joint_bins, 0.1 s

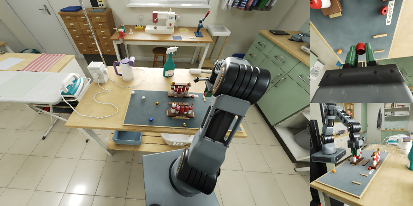R joints 34 26 94 0 59 -111, 461 -268 151, 1 -1 -100, 97 -22 1, 22. Torso joints 510. Base. Camera 16 154 672, 63 -10 -77, -16 -99 0

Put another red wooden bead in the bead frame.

118 117 142 128 125 138 0 128 128 128 128
